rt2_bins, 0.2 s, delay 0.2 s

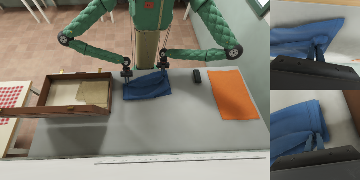R 510 -238 836, 62 1 -79, 1 -100 0, 12. L 427 109 838, 58 1 -82, 13 99 10, 7. Base. Camera 1096 -155 1894, -44 -1 -90, 2 100 -2

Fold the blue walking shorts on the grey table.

0 124 128 138 128 136 128 168 124 128 137 128 136 128 167 128 128 128
